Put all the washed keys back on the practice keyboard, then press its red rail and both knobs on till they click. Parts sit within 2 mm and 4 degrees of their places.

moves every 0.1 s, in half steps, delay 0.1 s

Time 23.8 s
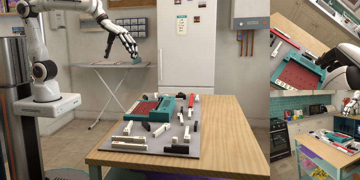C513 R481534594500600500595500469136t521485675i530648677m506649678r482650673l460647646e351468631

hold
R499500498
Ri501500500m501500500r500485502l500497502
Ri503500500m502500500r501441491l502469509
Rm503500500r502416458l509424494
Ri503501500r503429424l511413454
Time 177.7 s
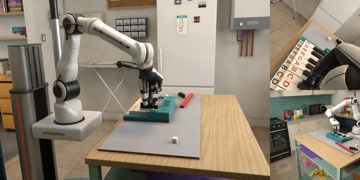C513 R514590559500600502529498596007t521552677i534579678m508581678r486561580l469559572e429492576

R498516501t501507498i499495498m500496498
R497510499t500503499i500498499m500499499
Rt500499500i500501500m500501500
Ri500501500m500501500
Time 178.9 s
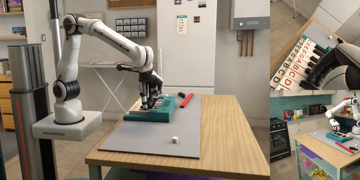C513 R514592559500600502529498596019t521545677i534585678m509586678r486561581l468559573e429492576

Ri499501500
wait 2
R504484507500502500500t500497500i500505500m500504500r500497504l500499502
R512468516500506500500i500506500r500499505l501497507
R530464545500516500500t500498500i501504500r500499506l501498504
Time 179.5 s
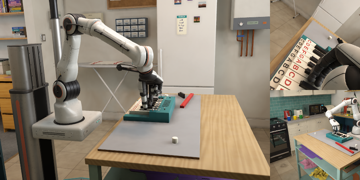C513 R514590560500600502530498595022t521545677i533588678m509588678r486559583l468559575e428492577

R547472572500524500500i501500500r500499504l502497505
R560484590497530499500r500500503l501498504
R565492596499534498500r500500503l501498504
R568496602500536496500m500499500r500500503
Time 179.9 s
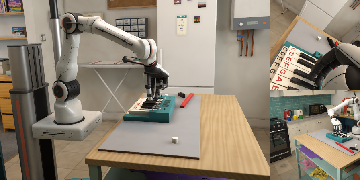C513 R525586575498600501548500588025t521544677i534589678m509590678r486558588l470555581e426491583

R567498600500536496500r499500503l500500502
R567496600500536496500r499500503l500501502
R568496602499536494500r500499502
R567496600501536493500r500499502
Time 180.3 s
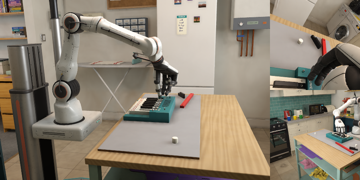C513 R541586597498600500570501572024t521544677i534589678m509589678r485558592l469555584e427491588

R566496598501534493500
R566498598502534495500
R564498597500534496500
R562498594500532496500
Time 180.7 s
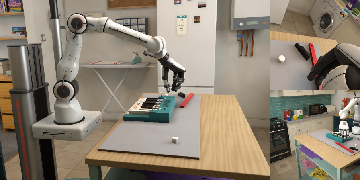C513 R556586619498600500586502550024t521544677i534589678m509589678r486557593l469555585e434492593

R561498592501532493500
R558506587499530494500
R553514578500526496500
R536522553501518497500
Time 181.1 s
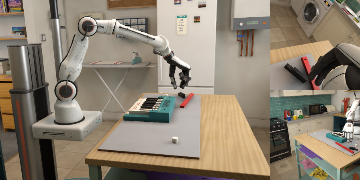C513 R569587638498600500596502529024t521544677i534589678m509589678r486557593l469555585e445497601

R517528527500510496500
R506520510
hold
R497498499502500499500
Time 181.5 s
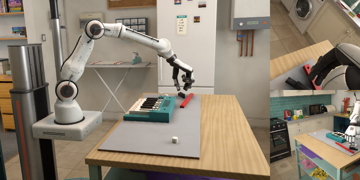C513 R573592644500600499597501522024t521544677i534589678m509589678r486557593l469555585e448499603

hold
hold
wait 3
R500496496
hold
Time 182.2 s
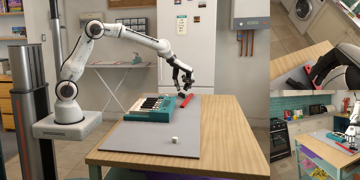C513 R573592644500600500597500522024t521544677i534589678m509589678r486557593l469555585e448499603

R499496498
hold
hold
R497512502499502498500
R496528505
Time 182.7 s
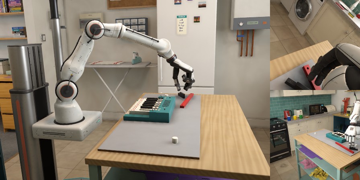C513 R574592644500600500598500522024t521544677i534589678m509589678r486557593l469555585e448499603

R496532505
R498524501t500504500i500497500m500497500
R496514497t500506500i500494500m500495500
Rt500506500m500495500
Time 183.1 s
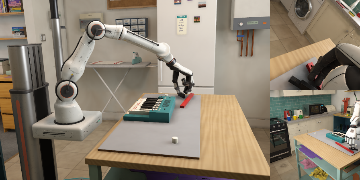C513 R573598645500600500598500522021t521545677i534588678m509587678r486557593l469555585e449500604

R499498498t500506500i500494500m500495500
Rt500505500i500494500m500495500
Rt500505500i500494500m500495500
Rt500502499i499498499m500499499
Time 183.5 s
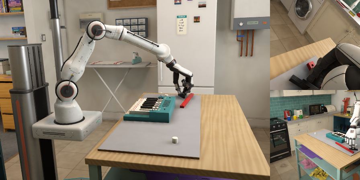C513 R573599645500600500598500522009t521551677i534581679m509581678r486557593l469555585e449500604

Rt501507498i499498499m500499499r500500499l501500499
Rt501511496i499496498m500497498r500500496l501501496
Rt501512496i499495498m500495498
R497494499t501510497r500500496l501501496
